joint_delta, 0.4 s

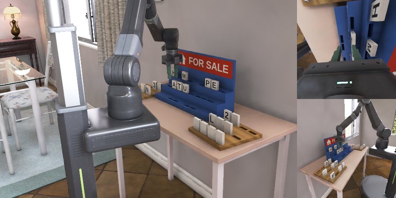R joints -53 46 83 0 51 -51, 427 383 934, 0 0 -100, 97 25 0, 34. Torso joints 512. Base. Camera -203 -1191 1391, 28 90 -33, 95 -31 -5

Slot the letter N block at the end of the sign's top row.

R391556430502514607500 B500500500
